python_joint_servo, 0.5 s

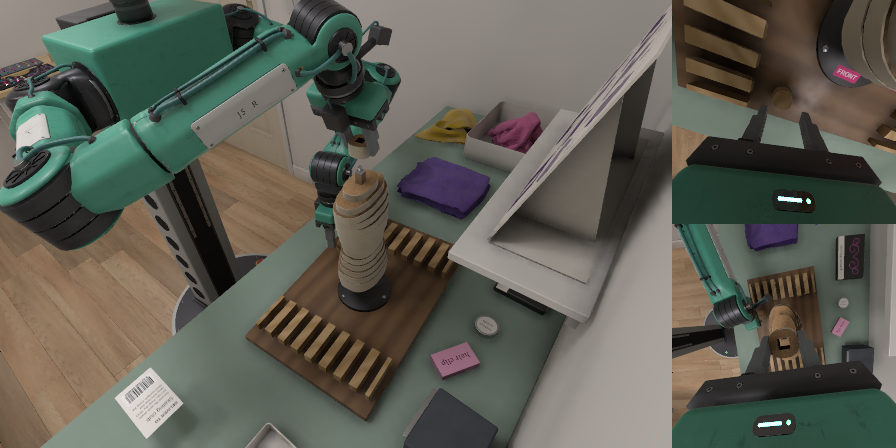R joints 96 23 -75 85 103 -90 -25, 623 -10 428, 0 34 -94, 100 0 0, 39. L joints 66 28 -88 107 66 -86 89, 492 62 76, 0 -1 -100, 17 -98 1, 48. Torso joints 702. Base. Camera 931 -480 776, -46 57 -69, 82 57 -7
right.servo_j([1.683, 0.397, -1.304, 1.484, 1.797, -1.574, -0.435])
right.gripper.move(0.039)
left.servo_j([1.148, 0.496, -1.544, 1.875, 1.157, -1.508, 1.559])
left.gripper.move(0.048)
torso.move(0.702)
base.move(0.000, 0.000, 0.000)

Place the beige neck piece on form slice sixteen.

right.servo_j([1.636, 0.418, -1.342, 1.529, 1.770, -1.519, -0.431])
right.gripper.move(0.028)
left.servo_j([1.118, 0.496, -1.557, 1.802, 1.129, -1.460, 1.500])
